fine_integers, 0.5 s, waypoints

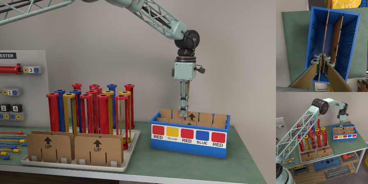R 1067 37 948, -1 0 -100, -71 -71 0, 2. Base. Camera 374 -948 1311, 41 89 -22, 91 -42 -1
106702,3708,94768,29026,-12006,-120,172,0,0,0

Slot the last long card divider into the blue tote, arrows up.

106690,3721,92262,29028,-12011,-52,1872,0,4,3
